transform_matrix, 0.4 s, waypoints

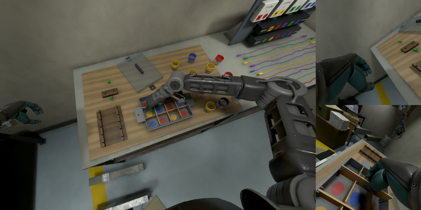R 460 -86 76, 1 3 -100, 1 100 3, 0, tips 15 40 124, 23 54 125, 7 53 125, -10 43 55. L 546 420 200, 0 0 -100, -100 1 0, 27, tips 15 -26 124, 23 -68 125, 6 -68 125, -10 -40 66. Base. Camera 216 -20 697, 38 -14 -91, -33 -94 0
right matrix: -1.000 0.013 0.006 0.460 0.014 0.999 0.031 -0.086 -0.005 0.032 -0.999 0.076; gripper: 0.000; thumb: 0.015 0.040 0.124; index: 0.023 0.054 0.125; middle: 0.007 0.053 0.125; ring: -0.010 0.043 0.055
left matrix: -0.008 -1.000 -0.002 0.546 -1.000 0.008 0.000 0.420 0.000 0.002 -1.000 0.200; gripper: 0.027; thumb: 0.015 -0.026 0.124; index: 0.023 -0.068 0.125; middle: 0.006 -0.068 0.125; ring: -0.010 -0.040 0.066
base: 0.000 0.000 0.000

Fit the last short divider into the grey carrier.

right matrix: -1.000 0.013 0.006 0.460 0.014 0.999 0.030 -0.086 -0.006 0.030 -1.000 0.066; thumb: 0.017 0.053 0.119; index: 0.022 0.047 0.122; middle: 0.006 0.046 0.121; ring: -0.010 0.042 0.056
left thumb: 0.015 -0.025 0.124
